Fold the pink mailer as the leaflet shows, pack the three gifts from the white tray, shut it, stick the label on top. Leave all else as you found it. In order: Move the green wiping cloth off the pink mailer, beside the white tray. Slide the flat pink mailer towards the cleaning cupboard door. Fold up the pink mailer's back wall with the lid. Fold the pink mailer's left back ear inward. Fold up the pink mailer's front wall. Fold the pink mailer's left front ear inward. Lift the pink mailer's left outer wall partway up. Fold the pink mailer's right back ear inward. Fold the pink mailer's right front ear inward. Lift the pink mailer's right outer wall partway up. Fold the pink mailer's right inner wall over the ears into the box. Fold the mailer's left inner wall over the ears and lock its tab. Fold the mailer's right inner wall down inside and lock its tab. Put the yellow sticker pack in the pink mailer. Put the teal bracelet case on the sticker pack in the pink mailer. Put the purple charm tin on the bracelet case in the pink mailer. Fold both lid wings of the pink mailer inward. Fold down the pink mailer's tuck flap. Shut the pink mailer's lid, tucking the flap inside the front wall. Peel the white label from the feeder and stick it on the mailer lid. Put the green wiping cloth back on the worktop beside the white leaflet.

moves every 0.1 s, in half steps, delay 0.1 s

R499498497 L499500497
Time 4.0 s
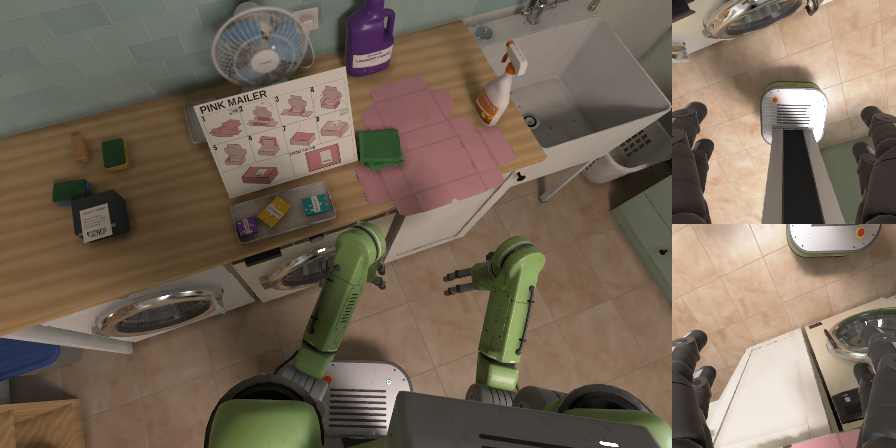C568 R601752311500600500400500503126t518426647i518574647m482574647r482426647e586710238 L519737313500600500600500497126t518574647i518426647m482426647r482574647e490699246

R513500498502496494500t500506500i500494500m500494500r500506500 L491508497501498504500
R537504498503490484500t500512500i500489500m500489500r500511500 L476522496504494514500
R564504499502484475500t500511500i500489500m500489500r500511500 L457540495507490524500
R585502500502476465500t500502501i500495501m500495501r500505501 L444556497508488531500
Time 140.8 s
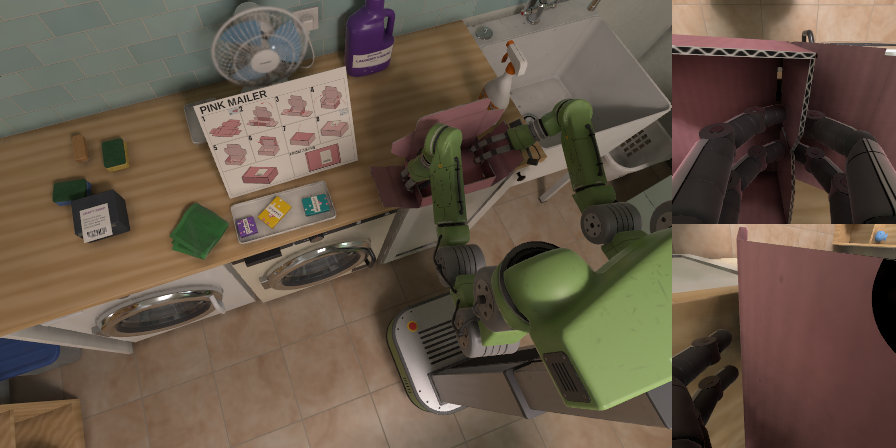C568 R622758412429570490436430468088t518448647i518552647m482552647r482448646e676718342 L570769395491600505405493470000t518509645i518495645m482495646r482509646e582724317

R523502506 Li498509497m498511496r498486494
R525500507 Li498509497m498511496r498486494
R525500507 Li498509497m498511496r498486494
R521500505 Li498509497m498511496r498486494
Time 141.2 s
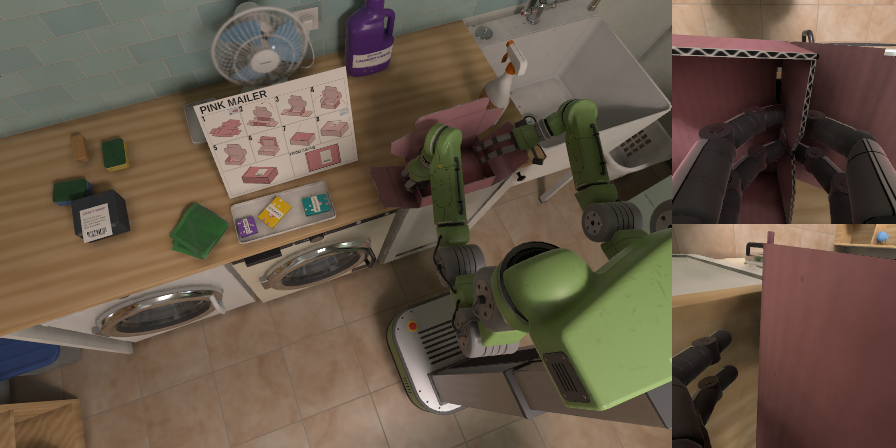C568 R627759414429570490436430468088t518448647i518552647m482552647r482448646e677718343 L570769395491599505405493470000t518509645i518495646m482495646r482509646e582724317

R510500501 Li498509497m498511496r498486494
Li498509497m498511496r498486494
Li498509497m498511496r498486494
Li498509497m498511496r498486494
R504496499i500499499 Li498509497m498511496r498486494
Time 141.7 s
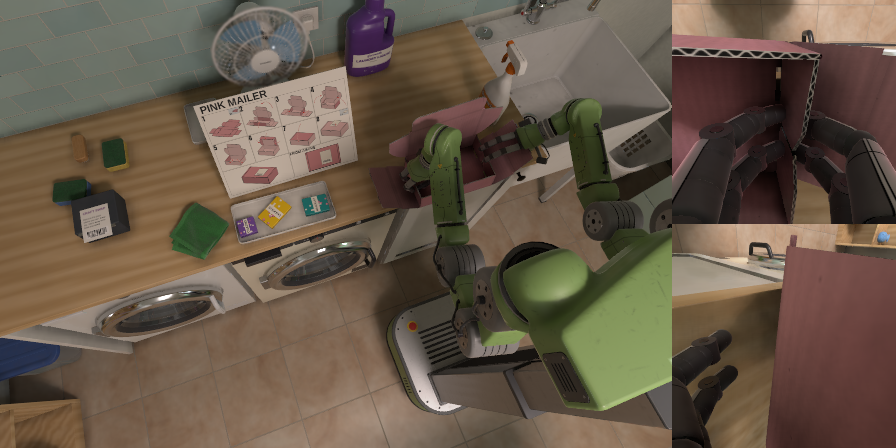C568 R629759415429570490436430467089t518448647i518553647m482552647r482448646e677718344 L570769395492600505405494470000t518509645i518495646m482495646r482509646e582724317

R508492501 Li498509496m498511495r498486493
R513488500 Li498509496m498511495r498486493
R516484502i500497500 Li498509497m498511496r498486494
R513488500 Li498509497m498512495r498487494
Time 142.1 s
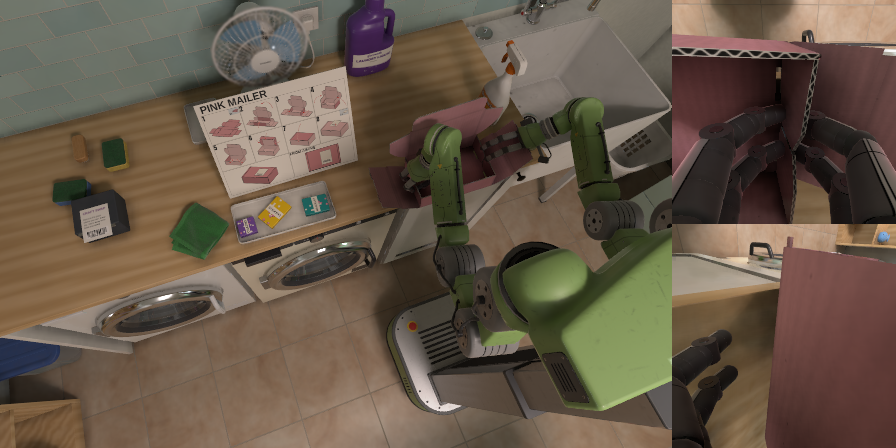C568 R631758415429570490436430467089t518448647i518553646m482553647r482448646e678717344 L570769395492600505405494470000t518509645i518495645m482495646r482509645e582724317

Ri500500501 Li498510496m498512495r498487494
Li498510496m498512495r498487494
Li498510496m498512495r498487494
Li498510496m498512495r498487495
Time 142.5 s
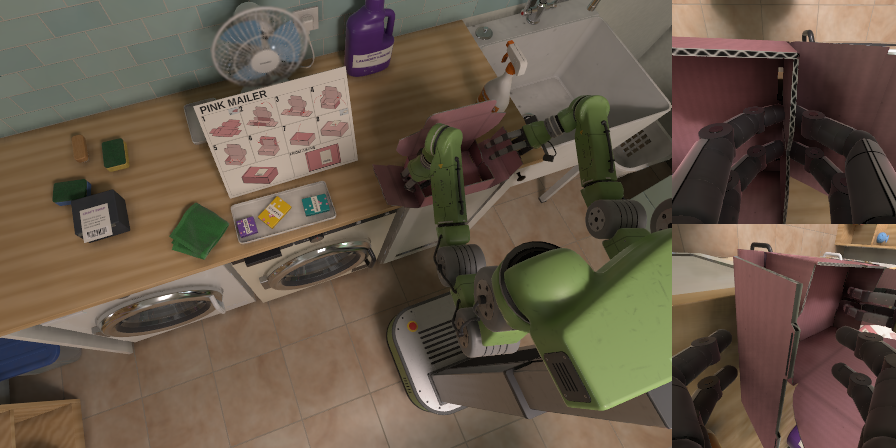C568 R633756415429570490436430467089t518448647i518553647m482553647r482447646e678717344 L570769395492600505405493470000t519508645i518494646m482494646r482508645e583724317

R500498500r500502500 Li498510496m498512495r498487495
R506496502503500499500t500507500i500490500m500490500r500511500 Li498510496m498512495r498487495
R510496501503502497500t500501500i500499500m500499500r500502500 Li498510496m498512495r498487494
R510496501503502497500t500503500i500496500m500496500r500503500 Li498510496m498512495r498487494
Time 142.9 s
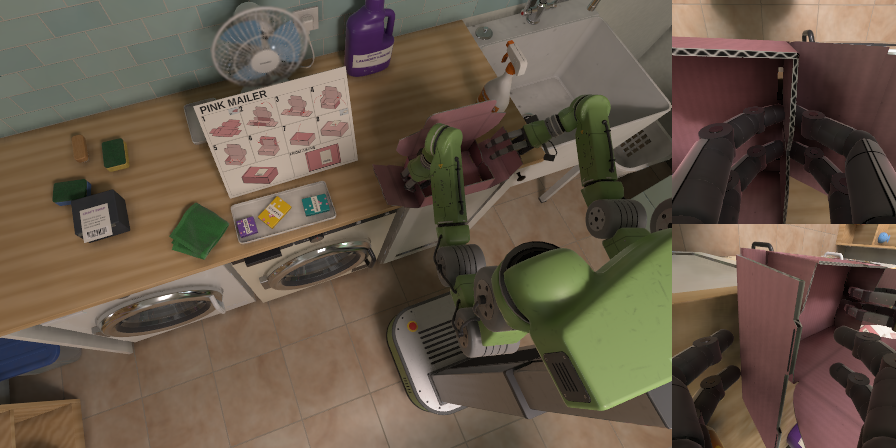C568 R634756416429570491436431466081t518451647i518548647m482548647r482453646e678716344 L570769395491600505405493470000t519508645i518494646m482494646r482508646e583724317

R506496500503500497500t500507500i500489500m500488500r500512500 Li498510496m498512495r498487494
R504496499503500497500t500499500i500499500m500499500r500502500 Li498510496m498512495r498487494
R504496501505502498500t500502500i500496500m500496500r500503500 Li498510496m498512495r498488494
R504496501506502496500t500502500 Li498510496m498512495r498488495
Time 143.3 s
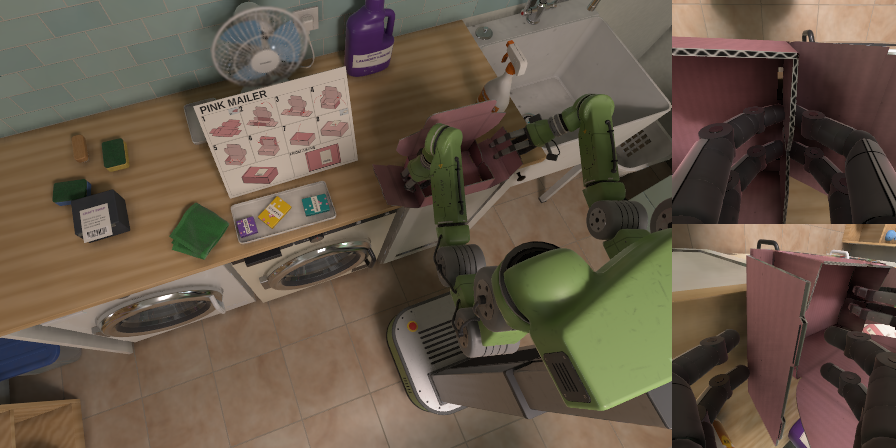C568 R635755416431572493434433465074t518453647i518544647m482543647r482458647e678716344 L570769395492600505405493470000t519508645i518494646m482494646r482508645e582724317

R504496501i500496500m500496500r500504500 Li498510496m498512495r498488495
R502496501503500497500t500504500i500496500m500496500 Li498510496m498512495r498488495
R502496501503502497500t500505500i500495500m500495500r500505500 Li498510496m498512495r498488495
R503496499503502497500t500505500i500496500 Li498510496m498512495r498488495
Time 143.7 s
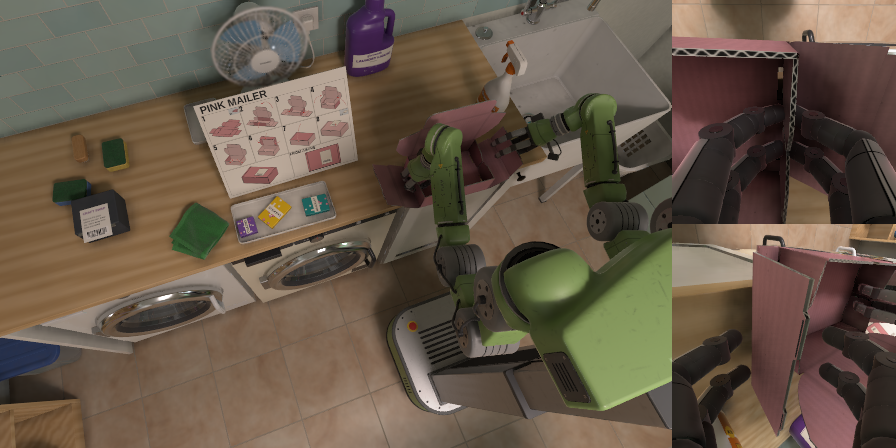C568 R636755417433574496432436464067t518458647i518540647m482540647r482460647e679716343 L570769395492600505405493470000t519508645i518494646m482494646r482508645e582724317

R503496499503500497500t500505500i500495500m500495500r500505500 Li498510496m498512495r498488495
R502494501503500497500t500505500i500496500m500496500 Li498510496m498512495r498488495
R502494501504502495500t500505500i500495500m500495500r500505500 Li498510496m498512495r498488495
R502496501506502496500t500505500i500495500m500496500r500504500 Li498510496m498512495r498488495
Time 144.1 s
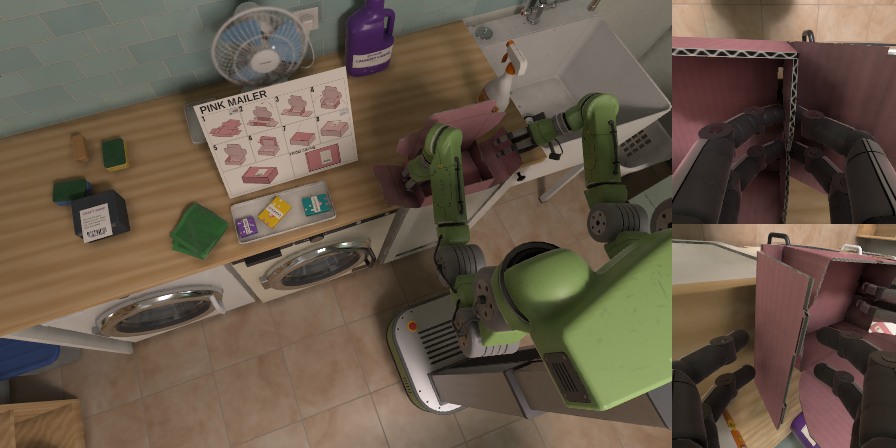C568 R637754417434575499430439463055t518464647i518535647m482535647r482465647e678716342 L570769395492600505405493470000t519508645i518494646m482494646r482508645e582724317

R502494501t500505500i500494500m500494500r500505500 Li498510496m498512495r498488495
R502496501503500497500t500505500r500504500 Li498510496m498512495r498488495
R492490497t500509498i500486497m500486497r500513497 Li498510496m498512495r498488495
R474482491499502497500t500502500i500499500m500499500r500502500 Li498510496m498512495r498488495
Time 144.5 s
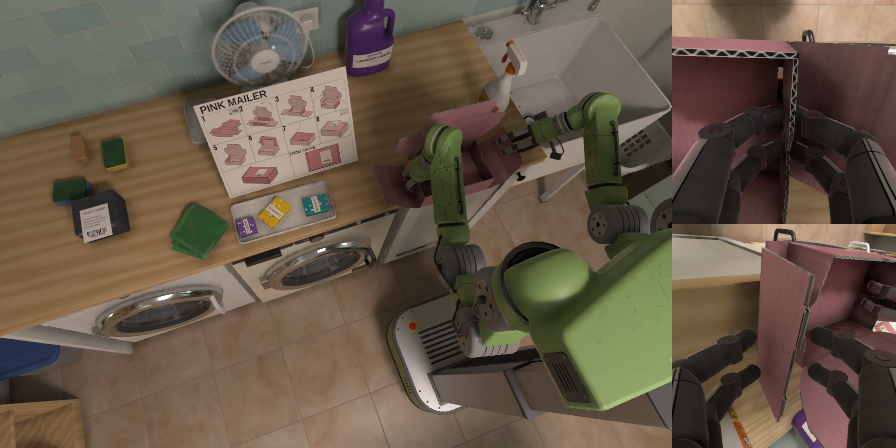C568 R638753418436577501429442461043t518470647i518529647m482529647r482470647e678716341 L570769395491600505405493470000t519508645i518494646m482494646r482508645e582724317

R454474486497502497500 Li498510496m498512495r498488495
R437470480495500496500i500505501m500505501 Li498510495m498513494r498488494
R428474477498500495500 Li498510495m498513494r498488494
R422484475 Li498510496m498513494r498488495
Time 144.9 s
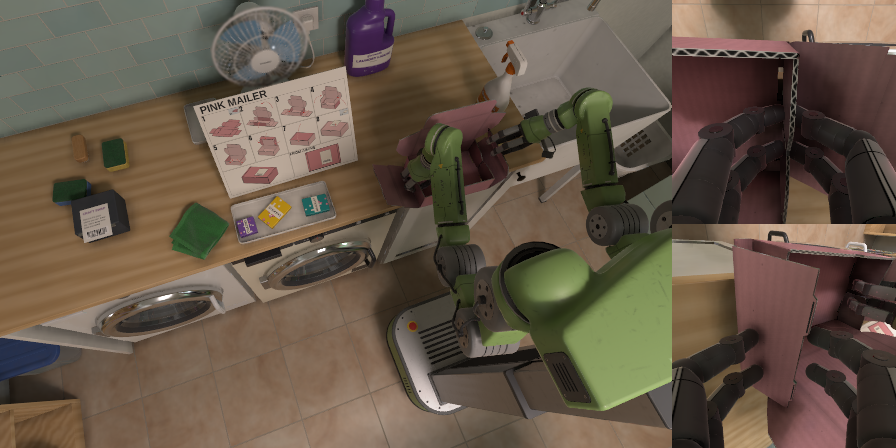C568 R628748415438579500427443463041t518471647i518528647m482528647r482472647e676715340 L570769395491599505405493470000t519508645i518494646m482495646r482508645e583724317

R431494478 Li498510496m498512494r498488495
R459500485498498506500 Li498510496m498512494r498488495
R479504493497498509500t500502499i500497499m500497499r500502499 Li498511496m498512495r498488495
R489508496t500509498i500488497m500488497r500512497 Li498511496m498513495r498488495
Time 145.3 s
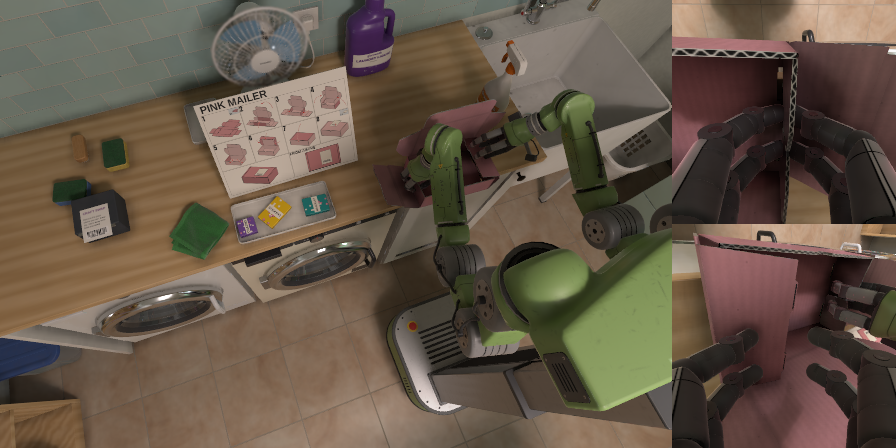C568 R616746411438578499428442463041t518471647i518528647m482528647r482472647e674715339 L570769395492600505405493470000t519508645i518494646m482494646r482508645e583724317

R492508497t500516496i500477493m500477493r500522493 Li498511496m498513495r498488495
R496508499501500498500t500524491i500466485m500466485r500534485 Li498511496m498513495r498488495
R498506499501502496500t500521491i500471486m500471486r500529486 Li498511496m498513495r498488495
R500506500501502496500t500491505i500514507m500513507r500487507 Li498511496m498513495r498488495
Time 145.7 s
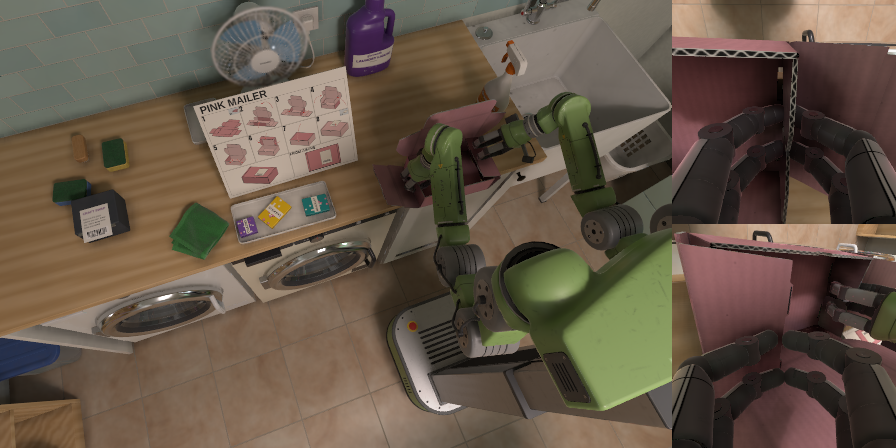C568 R615748411437578499428441464000t518491641i518502638m482505639r482494639e674716339 L570769395492600505405493470000t519508645i518494646m482494646r482508645e582724317

R500506500502502494500t500489506i500515509m500512507r500488507 Li498511496m498513494r498488495
R500506500503502492500t500494504i500510506m500506505r500493505 Li498511495m498513494r498488495
R500506500503502491500t500506498i500491497m500491497r500509497 Li498511495m498513494r498488495
R500506500504502489500t500517493i500474488m500475488r500525489 Li498511496m498513495r498488495
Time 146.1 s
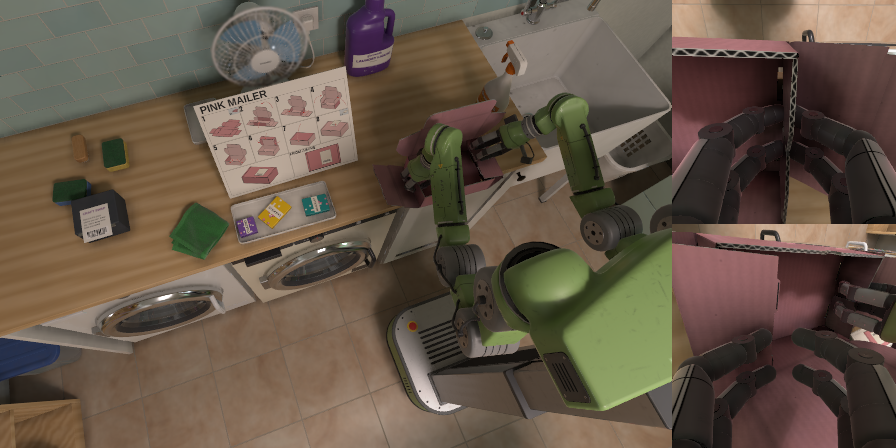C568 R615750411441580501425445464014t518484646i518514646m482514646r482485645e673716338 L570769395492600505405494470000t519508645i518494646m482494646r482508645e582724317

R500502500503502491500t500523488i500466480m500467480r500533480 Li498511496m498513495r498488495
Rt500515493i500479488m500477487r500523487 Li498511496m498513494r498488495
R498500499t500493504i500514506m500511505r500490505 Li498511495m498513494r498488495
Rr500489505 Li498511495m498513494r498488495
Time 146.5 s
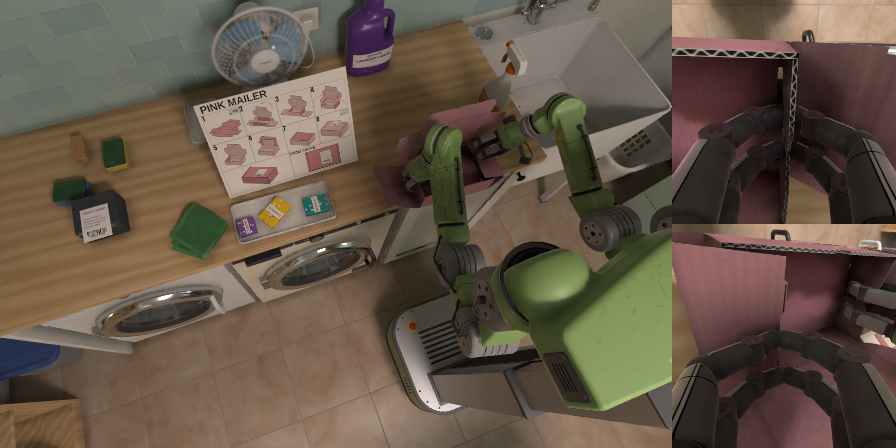C568 R616750411445583503422450464000t518492643i518502641m482505642r482495642e673716338 L570769395492600505405494470000t519508645i518494646m482494646r482508645e583724317

Rt500493503m500511504 Li498511495m498513494r498488495
Rt500495502 Li498511496m498513494r498488495
Rm500502500r500498500 Li498511496m498513494r498488495
Li498511496m498513494r498488495
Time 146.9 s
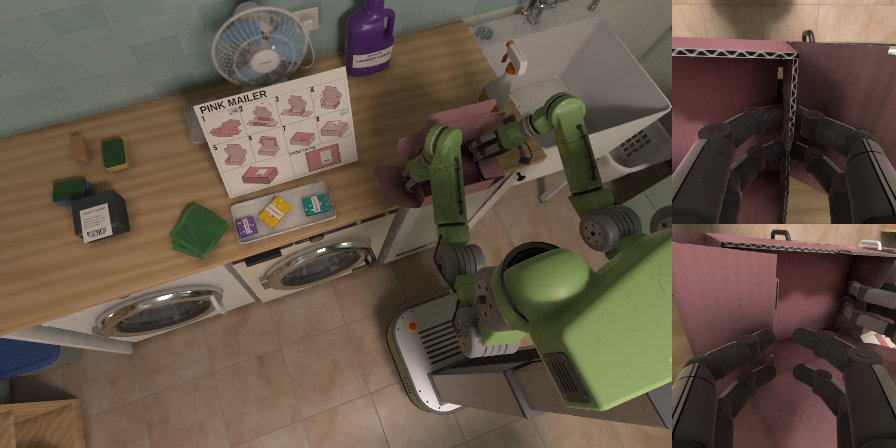C568 R615750411445583503422450464014t518485646i518515647m482516647r482484647e673716338 L570769395492600505405494470000t519508645i518494646m482495646r482508645e583724317

Li498511495m498513494r498488495
Rt500496501i500502500m500502500r500498500 Li498511495m498513494r498488495
R505496498 Li498511495m498513494r498488495
R510490497499500502500t500495501i500503500m500502500r500498500 Li498511495m498513494r498488495
R513488500499498504500t500494500i500503500m500503500r500497500e503508503 Li498511496m498513494r498488495e501502498
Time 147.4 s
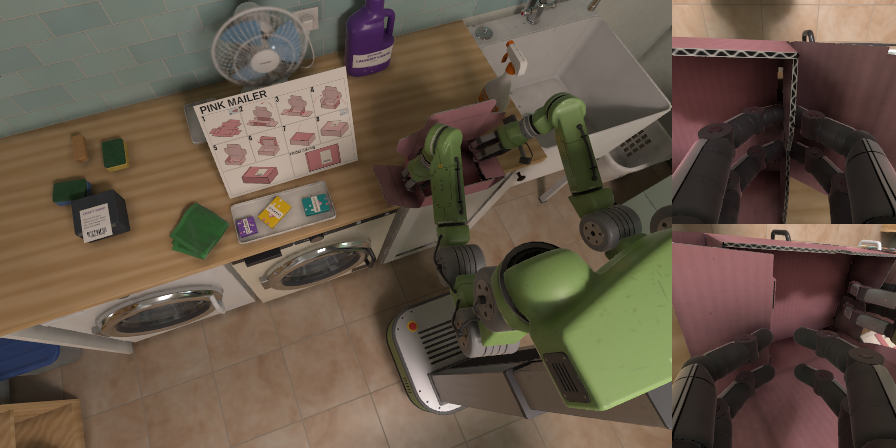C568 R616750411445583503422449464018t518483647i518517647m482517647r482483647e673716338 L570769395492600505405494470000t519508645i518494646m482495646r482508645e583724317

R516488503498498506500m500502500r500498500e504510506 Li498511496m498513494r498488495
R521490505498498506500t500494500i500504500m500504500r500495500e506510508 Li498511496m498513494r498488495e501502498
R525490507r500497500 Li498511495m498513494r498488495
R528492506499500504500t500493500i500506500m500506500r500494500 Li498511495m498513494r498488495
